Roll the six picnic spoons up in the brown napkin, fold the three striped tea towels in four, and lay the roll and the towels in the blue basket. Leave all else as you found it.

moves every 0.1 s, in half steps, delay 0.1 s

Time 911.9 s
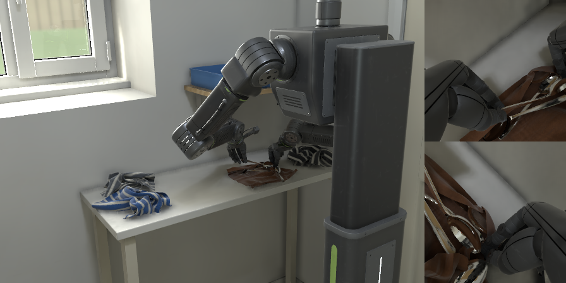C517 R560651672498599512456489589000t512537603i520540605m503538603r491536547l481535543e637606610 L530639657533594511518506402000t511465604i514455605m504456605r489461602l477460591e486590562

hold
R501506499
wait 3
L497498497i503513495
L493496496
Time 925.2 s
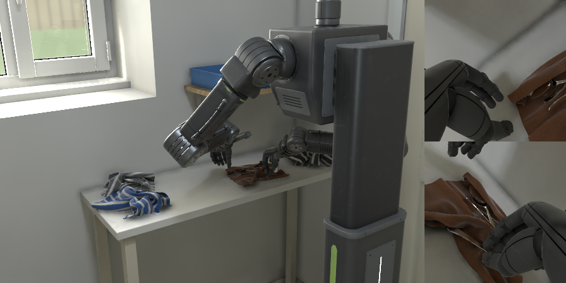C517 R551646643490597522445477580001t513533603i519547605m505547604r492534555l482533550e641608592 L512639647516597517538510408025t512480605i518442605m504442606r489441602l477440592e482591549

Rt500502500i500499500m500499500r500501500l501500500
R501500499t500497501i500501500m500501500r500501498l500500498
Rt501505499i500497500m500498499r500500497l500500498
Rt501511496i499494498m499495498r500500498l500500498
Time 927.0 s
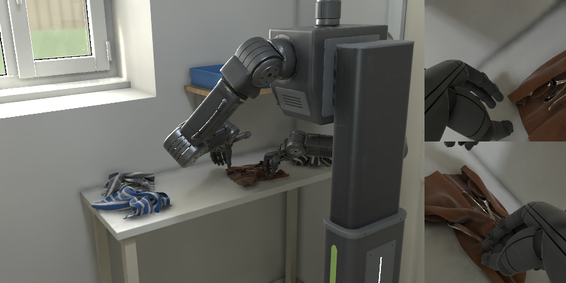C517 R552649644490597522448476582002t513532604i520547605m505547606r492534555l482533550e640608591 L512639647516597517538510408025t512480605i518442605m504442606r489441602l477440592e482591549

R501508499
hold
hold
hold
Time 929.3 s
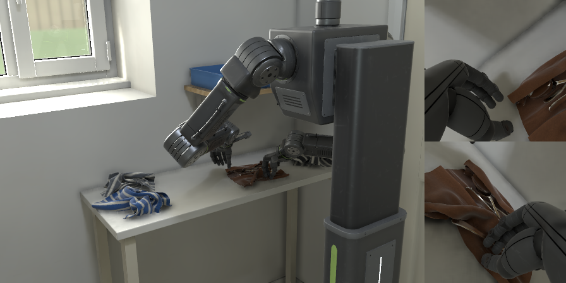C517 R551651644493598517448482584008t512530604i520551605m505551605r492534555l482533550e638608592 L512639647516597517538510408025t512480605i518442605m504442606r489441602l477440592e482591549

R503504494492500494500t501486501i500504500m500504500
R503504494493500496500t500487501
R503504494493500496500t500487501i500505500m500504500
Rt500488501m500503500
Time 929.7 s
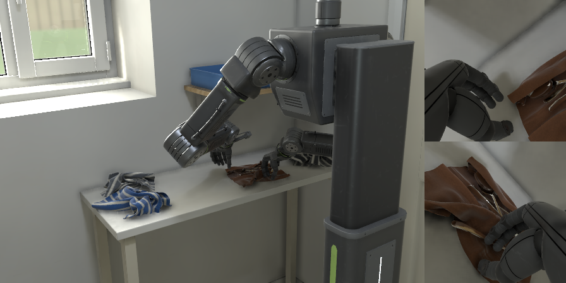C517 R551651643496599513448487584020t513522604i520555605m505555605r492534555l482533550e637608593 L512639647516597517538510408025t512480605i518442605m504442606r489441602l477440592e482591549

R503504494496500498500t500487501i500505500m500505500
R503504494496500498500t500488501
R503506494497500497500t501487500i500504500m500504500
R504506496497500497500t501488500
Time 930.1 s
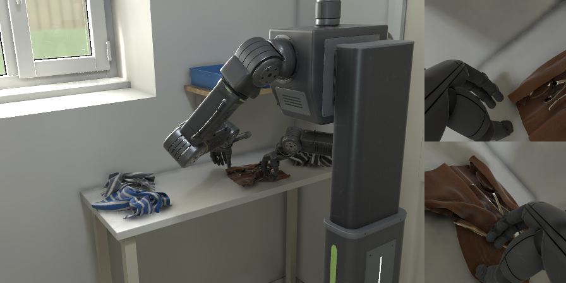C517 R552651643497599510448490585031t513516604i520560605m505560605r492534555l482533550e637608593 L512639647516597517538510408025t512480605i518442605m504442606r489441602l477440592e482591549

R504504496t501488500i500505500m500504500
R506504495499500499500t501489500i500505500
R504504493499500499500t501489500i500508500m500504500
R503504494499500499500i499507500m500503500
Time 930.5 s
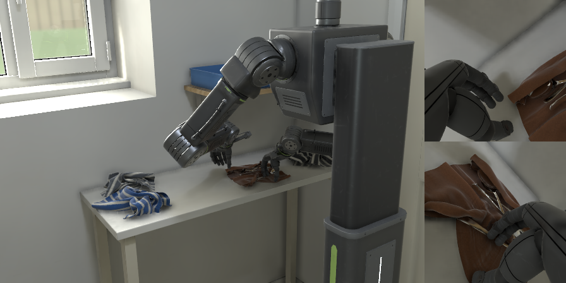C517 R552651642498600509448492585043t513509604i520564605m505564605r492534555l482533550e637609594 L512639647516597517538510408025t512480605i518442605m504442606r489441602l477440592e482591549

R503504494499500499500t500491500i499508500m500504500
R503506494499500499500t500493500i499506500
R503504494t500493500i500503500m500505500
R503504494499500499500t500495500i501499500
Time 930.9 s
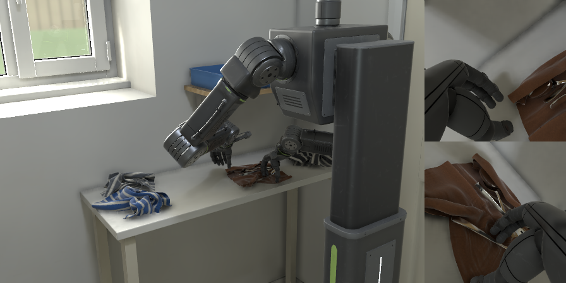C517 R552651642499600507447493585055t513503604i519573605m505568605r492534555l482533550e636609594 L512639647516597517538510408025t512480605i518442605m504442606r489441602l477440592e482591549

Rt501494499i501501500m500506499
R504504496t501496499m500503499
R504504496500500500500t501495499i500503500m500504500
R504502493t501497500
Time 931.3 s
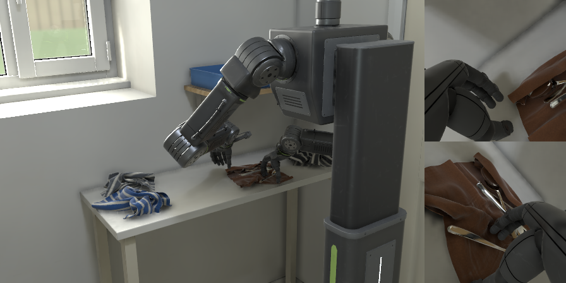C517 R552651641500600507447494585062t512499604i520573605m505574605r492534555l482533550e636609594 L512639647516597517538510408025t512480605i518442605m504442606r489441602l477440592e482591549

Rt501496500i500504500m500504500
R503504494500500500500
Rt501498500m500502500
Rt501500500
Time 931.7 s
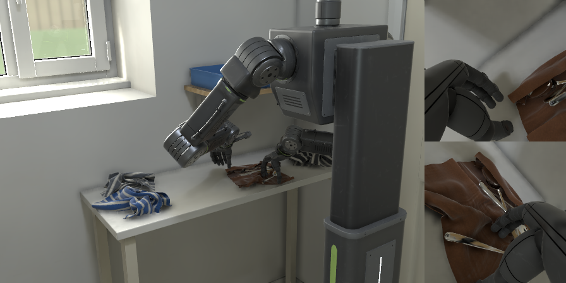C517 R553651641500600506447495585068t512497604i520577605m505577605r492534555l482533550e637609593 L512639647516597517538510408025t512480605i518442605m504442606r489441602l477440592e482591549

hold
Rt501501501
Rt501502501
hold
Rt502503500
Rt501505501i500497500m500497500
R504492502t501513501i500494500m500494500r500500498l501500499 L506500500501502501500t500501500i499498500m500498499r500499500l500499500
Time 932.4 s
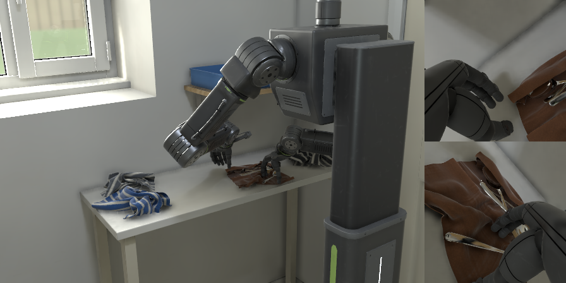C517 R553651640500600506447495585067t512498604i520577605m505578605r492534555l482533550e637609593 L512639647516597517538510408025t512480605i518442605m504442606r489441602l477440592e482591549

R508474509507500504500t501520500i499490500m500490499l501500498 L513502502
R514460520508500506500t501520499i499491500m500491499r500500497 L517504500i500499500
R522456532507500507500t501516498i499490500m500491499l501500498 L517504500
R527462543504500507500t500509498i500491499m500491499r500500498l500500498
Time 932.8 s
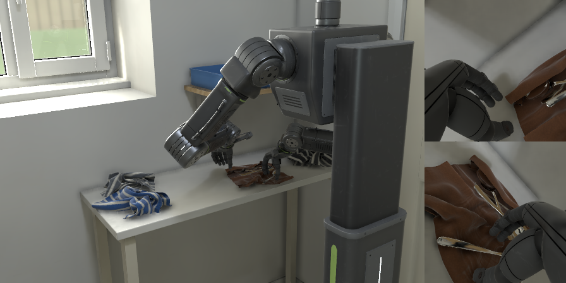C517 R553648642499600508447492585040t513515605i519568605m505569604r492534553l482533548e638608594 L514639647515597517537511408027t512480605i517440605m504440605r489440602l477439592e483591550

R530470555504500507500t499491500i501502500m500501501r500500502l500500502
R529476560504500507500t499493501i501501500m500502501r500500503l500500503
R531478562t499493501m500501501r500500502l500499502
R528482562504500504500t500501500i500499500m500499500r500500502l500500501
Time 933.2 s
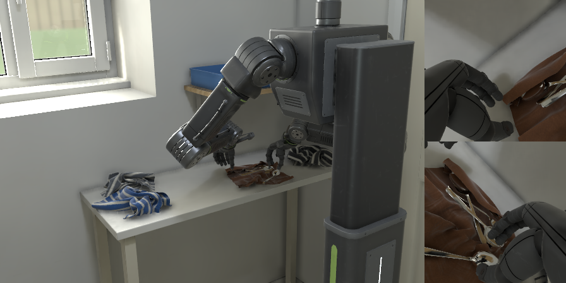C517 R558642651495599510448488584036t513516604i520565605m505565605r492534554l482533549e643606598 L515640647515597517537511408028t512480605i518440605m504440605r489440602l477439592e483592550

R525486564503500503500t500508499i500497500m500497500r499500500
R519492567t500504500i500496500m500496500r500500501
R516494570t500503500i500498500m500498500
R513498557t501507499i500496499m500496499r500500499l500500499
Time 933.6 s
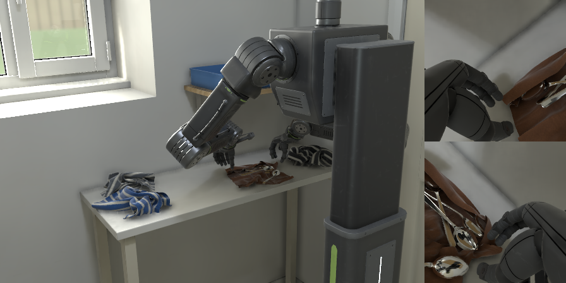C517 R562640662493599512448486584029t513520604i520561605m505562605r492534555l482533550e646604605 L515640647515597518537511408028t512480605i518440605m504440605r489440602l477439592e483592550

R508496534t500499500i500499500m500499500r499500500l500500501
Rt500506499i500496500m500496500r500500499l500500499
Rt499496501i500501501m500500501r500500501l500500501
hold
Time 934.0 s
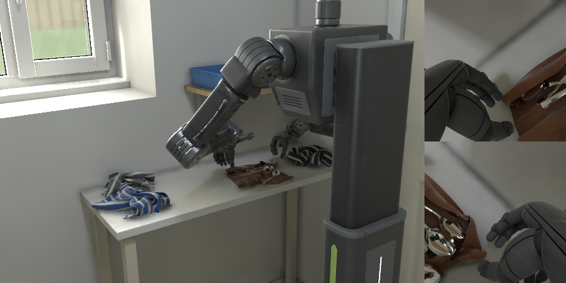C517 R563639670493599512448486584024t513522604i520559605m505559605r491534555l482533550e646603610 L515640647515597517537511408028t512480605i518440605m504440605r489440602l477439592e483592550

R500500497
hold
hold
hold
R490502504500514500500 L500502506501500499500
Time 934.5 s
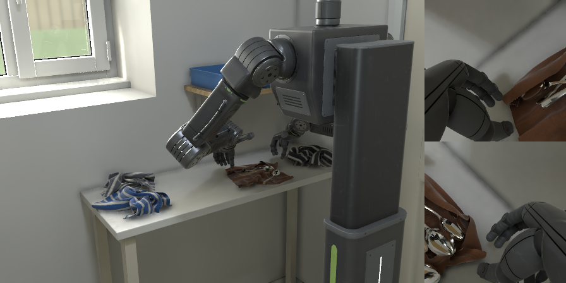C517 R563639670493599512448486584027t512520604i520560606m505560605r492534556l482533550e646603610 L515640647515597517537511408028t512480605i518440605m504440605r489440602l477439592e483592550

R479504509497526500500i500499500e449520493 L498504516503500494500
R470506515497536500500e428524491 L495508521504500493500
R467506515499538499500m500499500 L494508522504500493500
R467506515499540499500 L495508521506500495500
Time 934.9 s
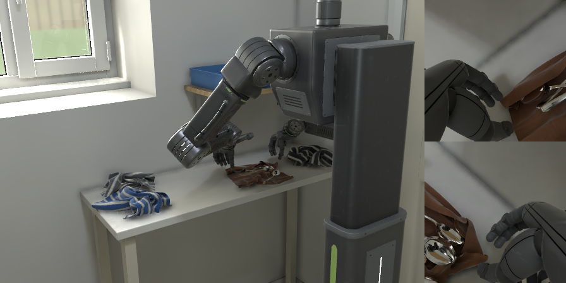C517 R561640671494599511458487590027t512519605i520559606m505560605r492534556l482533550e639605609 L515640650517597519537511408028t512480605i518440605m504440605r489440602l477439592e484592551

R469506513499540499500 L498508521506500495500
R470506515499540499500 L498508521506500495500
R471506513499538499500 L498510521506500495500
R474510511499530499500 L498512518506500495500
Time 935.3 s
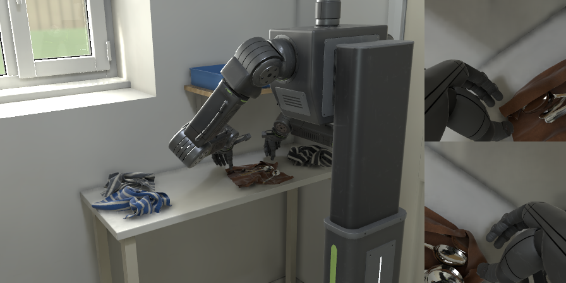C517 R555641674497599511481489597027t512519605i520559606m505559605r492534556l482533550e625608606 L514642654521595522537513408028t512480605i518440605m504440605r489440602l477439592e485592553

R479512509499522499500 L500516514
R483516505500512500500 L501518510
R489520503500506500500 L504520507501502499500
R490522501 L504522504
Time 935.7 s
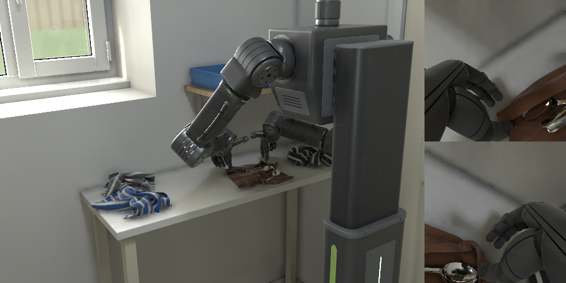C517 R551644676500599510496490599027t512519605i520559606m505559605r492534556l482533550e616608606 L514645657523594524537514408028t512480605i518440605m504440605r489440602l477439592e487593555

R493520501 L504520504
R496514501 L503514503500500500500
hold
hold
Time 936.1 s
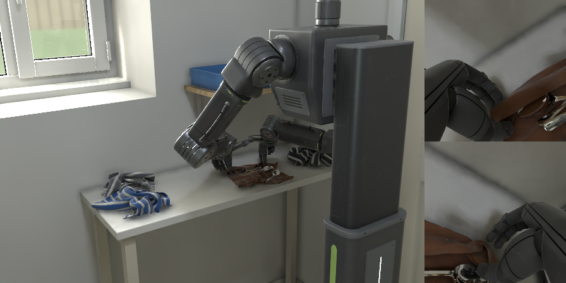C517 R549647677500599510497490599027t512519605i520559606m505559605r492534556l482533550e614608606 L514648658524594524537514408028t512480605i518440605m504440605r489440602l477439592e489594556

hold
R501496499t500503500i500498500m500498500 L500496497t500499500i500502500m500502500r500502500l500501500
Rt501505499i500497499m500497499r500500499l500500499 Lt501496499m500501500
R501496499t500502500i500498500m500498500r500500499l501500500 L500496497t501489498i500505499m500502500
R501496499r500499500 Lt500498500i500501500m500499500
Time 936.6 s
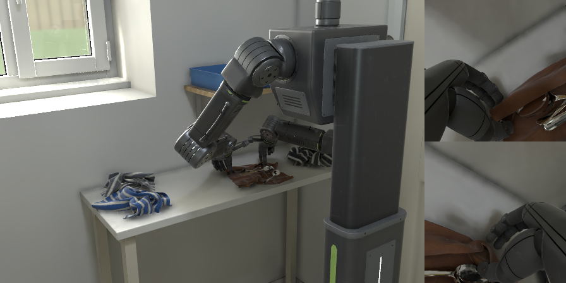C517 R549647677500599510496490599023t512522604i520557605m505557605r492534556l482533550e614608606 L514648658524594524537514408025t512479604i518442605m504441605r489441602l477439592e489594556

Rr500500501 Lt500503500m500501500
R501498499 Lt500505501
hold
hold
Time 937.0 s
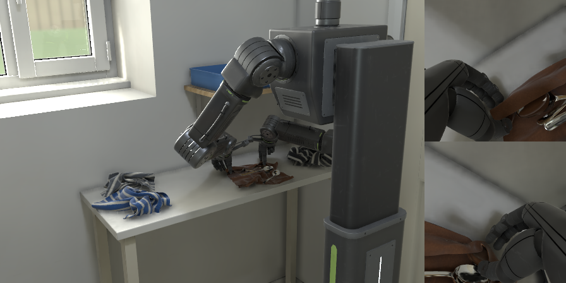C517 R549647677500599510496490599022t512522605i520556606m505556605r492534556l483533550e614608606 L514648658524594524537514408023t513478604i518443605m504442605r489442602l476440592e489594556

Rt500503500i500496500m500497500 Lt500498500i500503500m500502500r500502500l500503500
Rt500505500i500494500m500495500 Lt500495500i500505500m500504500r500504500l500505500
Rt500505500i500494500m500495500 Li500505500r500504500l500505500
Rt500505500i500494500m500495500 Lt500496500i500505500m500504500r500504500l501505500
Rt500505500i500494500m500495500 Lt500496500i500505500m500504500r500504500l501505500
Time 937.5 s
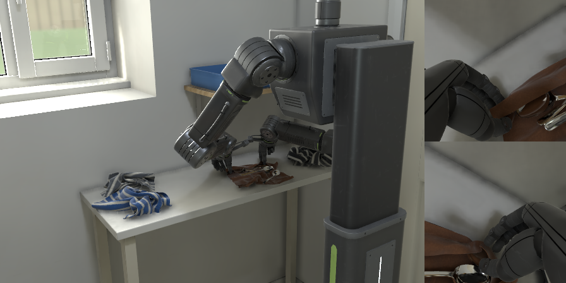C517 R549647677500599510496490599013t512526605i520551606m505552605r492534556l483533550e614608606 L514648658524594524537514408016t513475604i518447605m504445605r489445602l476444592e489594556

Rt500505500i500494500m500495500 Lt500496500i500506500m500504500r500504500l500505500
Rt500505500i500493500m500494500 Lt500496500i500506500m500504500r500504500l500505500
Rt500505500i500493499m500494500 Lt500496500i500506500m500504500r500504500l500505500
Rt500505500i500493498m500494500 Lt500496500i500506499m500504500r500504500l500505500
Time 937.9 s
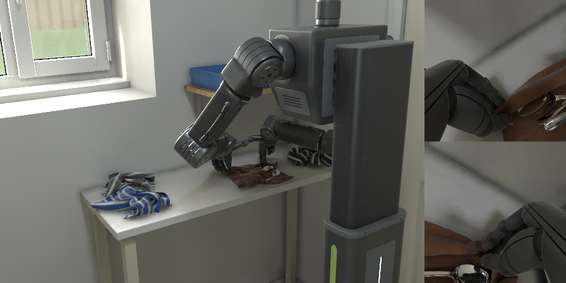C517 R549647677500599510496490599002t512531605i520545606m505546606r492534556l483533550e614608606 L514648658524594524537514408006t513471604i518453606m504450605r489450602l477450592e489594556

Rt500506500m500494500 Lt500495500i500507498m500504500r500505500l500505500
Rt500508499m500494499 Lt500495500m500504500r500505500l500505500
Ri499498499m500496498r500500499 Lt500494499m500504500r500505500l500505500
Rt501514495i497495498m499492495r500500498l500500499 Lt500492499m500505500r500505500l500504500
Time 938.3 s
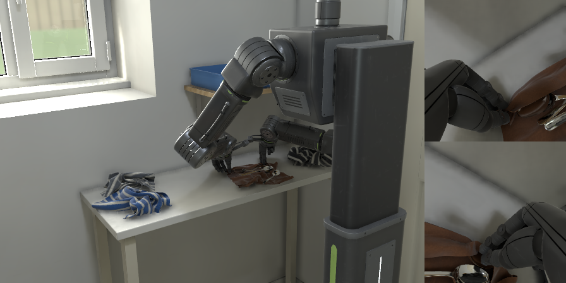C517 R549647677500599510496490599000t512532606i521539605m506542607r492534556l483533550e614608606 L514648658524594524537514408000t513468605i519457606m504455605r489455602l477456592e489594556

Rt502522491i496492496m498488493r500500497l500500498 Lt500496499i499503499m500505500r500505500
Rt503526488i495490495m497486492 Li499501500m500506500
Rr500500497l500500498 Lt501488496i498506498m500503498
Rl501500498 Lt502479493i498510496m500504497
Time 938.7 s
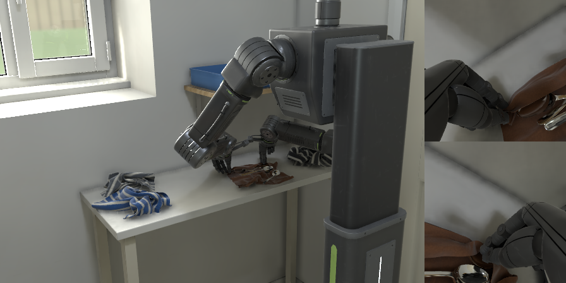C517 R549647677500599510496490599000t513536605i521538604m505540606r492534553l482533549e614608606 L514648658524594524537514408000t512468606i519457606m503458607r489461602l476460592e489594556

Rt502522490i495492496r500500498 Lt503473489i498514494m501506495
Rr500500498l501500498
Rr500500498l500500498
Rr500500498 Lt502475489
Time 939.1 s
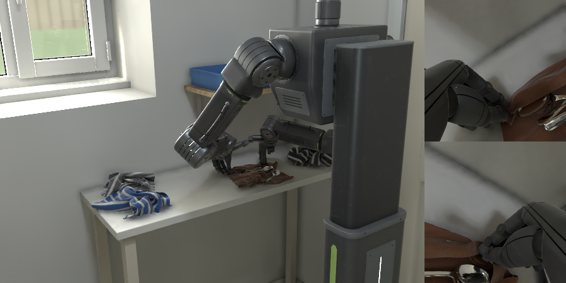C517 R549647677500599510496490599000t513537605i521538604m506541606r492534551l483533546e614608606 L514648658524594524537514408000t513465605i521457606m504457606r489462602l476460592e489594556

Rr500500498l500500498
Rr500501498
Rl500501499
hold
Rr499501499
R501498499l500501499 L501496499
R506492500501494501500 L500492497
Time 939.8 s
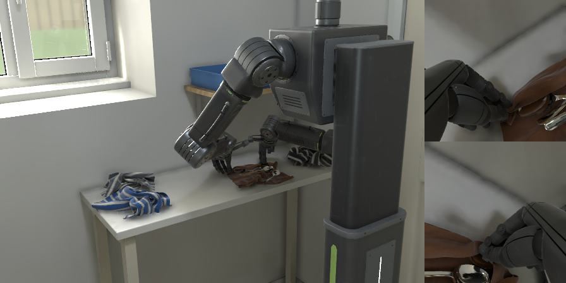C517 R549647677500599510496490599000t513537605i521538604m506541606r492535548l482534544e614608606 L514648658524594524537514408000t513464605i522458606m505456606r489462602l476460592e489594556

R507486502501488501500r500501499 L499486496
R511482503500482500500l500501500 L499482496500498500500
R511480503500480500500 L500478494
R511478503500480500500r500501500 L500478494
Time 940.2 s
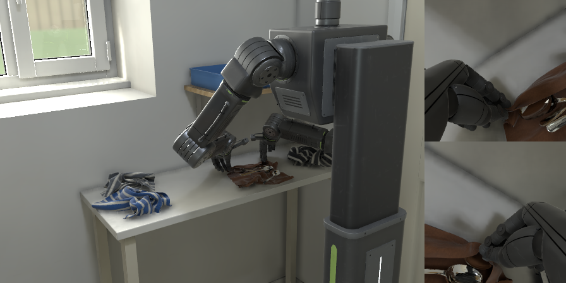C517 R550645677499599511489489599000t513537605i521538604m506540606r492536547l482535543e617608607 L514646657524594524537514408000t513464605i522458606m505456606r489462602l476460592e488594555

R511480503500482500500 L500480494
R508486500500488500500 L499486496
R506492500
L500496497
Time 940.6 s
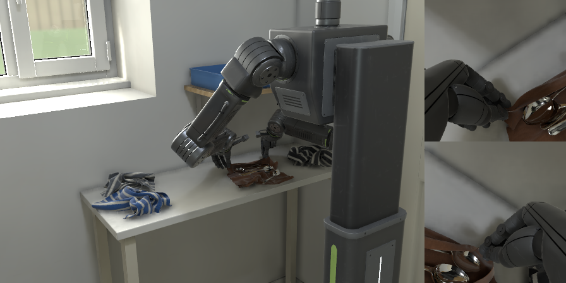C517 R552642678498599510480489597000t514537605i521538604m506540606r492536547l482535543e621608609 L514643657524594524538514408000t513464605i522458606m505456606r489462602l476460592e487593555

hold
L501498499
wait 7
R503494497504494502500 L503492494501498504500
R506488495508488503500 L503486492503498509500
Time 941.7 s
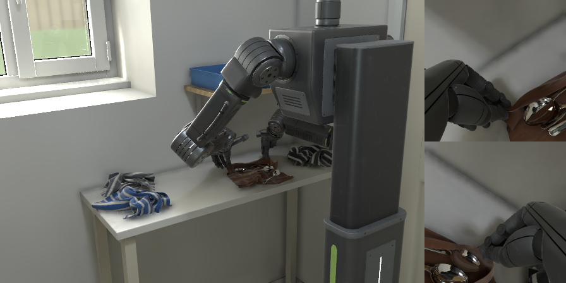C517 R552642678498599510480489597000t514537605i521538604m506540606r492536547l482535543e622608609 L513643657524594524538514408000t513464605i522458606m505456606r489462602l476460592e486593554

R509484495511484503500 L505482487504496510500e499502493
R510482493511484503500 L505482487505496511500
R509484495511484503500 L506482486505496511500
R509484495508486503500 L506482489504496510500
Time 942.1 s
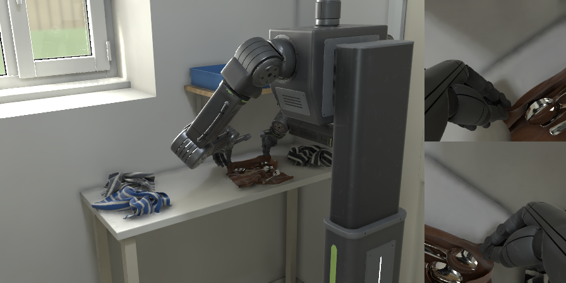C517 R553640678495599515472484595000t514537605i521538604m506540606r492536547l482535543e626608609 L514641655518595526539518409000t513464605i522458606m505457606r489462602l476460592e486593553

R509484495507490502500e528496506 L506484486
R510484493 L506484486
R510486490 L505484485
R510488490 L505486485
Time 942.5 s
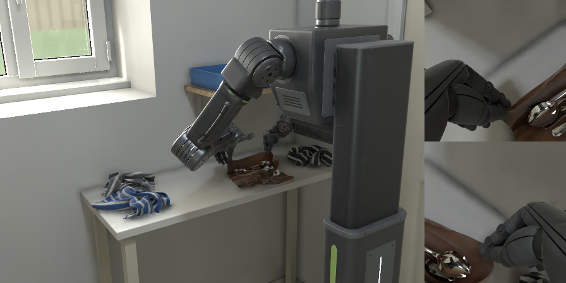C517 R554637677493598520466479592000t514537605i521538604m506540606r492536547l482535543e631607609 L515638653514595528539521410000t513464605i522458606m505457606r489462602l476460592e487594551

L503490489
hold
hold
hold
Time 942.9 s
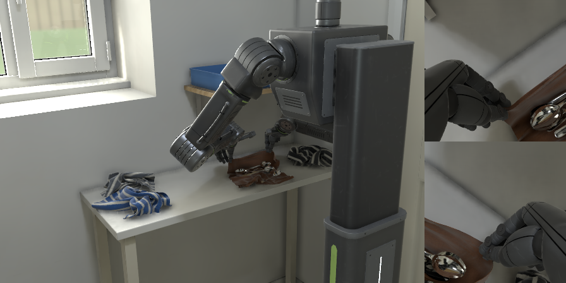C517 R555636676493598520466479592000t514538605i521538604m506540606r492536547l482535543e632607609 L515636652514595528539521410000t513464605i522457606m505457606r489462602l476460592e486594550

hold
hold
hold
R501498499
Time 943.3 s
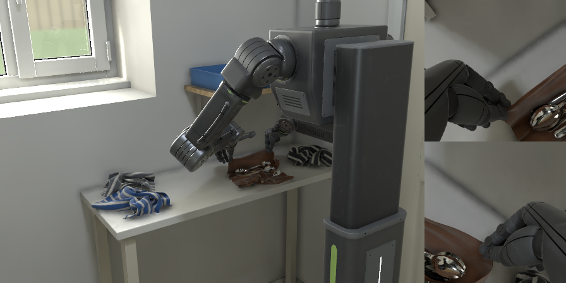C517 R555636676493598519466479592000t514538605i521538604m506540606r492536547l482535543e632607609 L515636652514595528539521410000t513464605i522457606m505457606r489462602l476460592e486594550

hold
hold
hold
hold
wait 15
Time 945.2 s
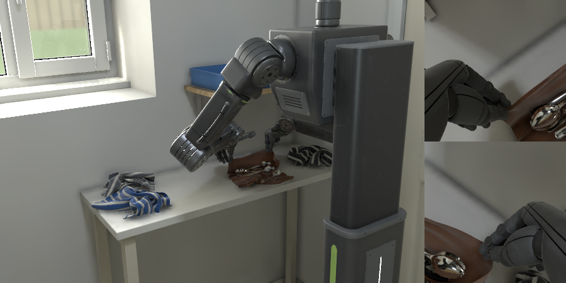C517 R555636676493598519466479592000t514538605i521538604m506540606r492536547l482535543e632607609 L515636652514595528539521410000t513464605i522457606m505457606r489462602l476460592e486594550

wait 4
R506500492506498503500 L505500490506500503500
R510500485513494505500 L510500482513498505500
R515502478517492506500 L515502475518498508500
R516504476518490508500 L515502472518500508500
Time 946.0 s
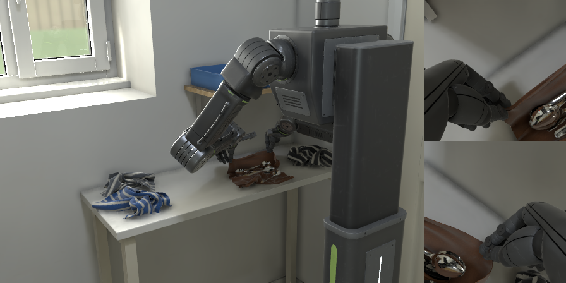C517 R556636675491597522466476591000t514538604i521538604m506540606r492536547l482535543e634607607 L516637651512594530539524411000t513464605i522457606m505457606r489462602l476460592e487595548

R516506476518492508500 L515506475518500508500
R515508478518492508500 L512508478517500506500
R513510479515494508500 L512510478517500506500
R512512481515494508500 L512512478515500508500
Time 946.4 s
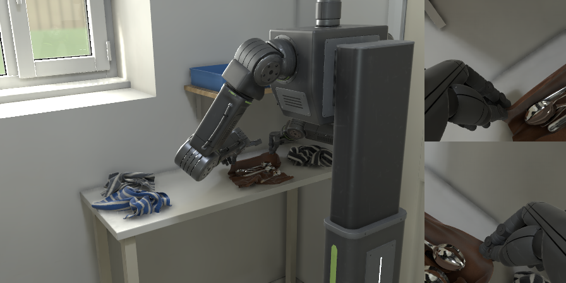C517 R558637672486594532462465586000t514539604i521538604m506540606r492536547l482535543e640607602 L518637647508591540538535414000t513464605i522457606m505457606r489462602l476460592e490599542

R512514481515494508500 L512514478515500508500
R513514479514494506500 L512516478515500508500e522512471
R512516481514494506500 L512516481514500506500
R510516482513494505500 L512516481513500505500
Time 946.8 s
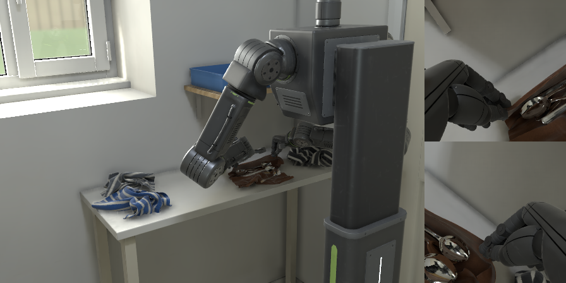C517 R560639669480590539461456581000t515539604i522539604m506541606r492536547l482535543e644606596 L520640644504587549537544418000t513464605i522457606m505457606r489462602l476460592e494601536

R509518483511496506500 L510518482513500505500
R509518483510496505500 L510520482510500505500
R510518485510496505500 L509520483510500505500
R510518485510496505500 L509518483510500505500
